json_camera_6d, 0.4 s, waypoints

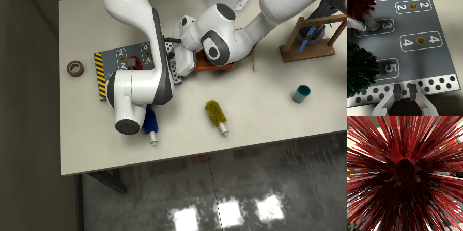R -127 -133 1090, 0 -59 81, 100 -5 -4, 17. L -4 -215 1131, -57 34 74, -7 -93 37, 14. Camera 1013, -6 -37 -93
{"right": {"position": [-0.127, -0.133, 1.090], "rotation": [-0.061, -0.804, -0.591, 0.998, -0.047, -0.039], "gripper": 0.017}, "left": {"position": [-0.004, -0.215, 1.131], "rotation": [-0.815, -0.157, -0.557, -0.073, -0.927, 0.369], "gripper": 0.014}}

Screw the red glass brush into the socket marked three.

{"right": {"position": [-0.130, -0.134, 1.091], "rotation": [0.053, -0.804, -0.592, 0.982, 0.151, -0.117], "gripper": 0.014}, "left": {"position": [-0.003, -0.213, 1.137], "rotation": [-0.819, -0.156, -0.552, -0.074, -0.926, 0.371], "gripper": 0.014}}
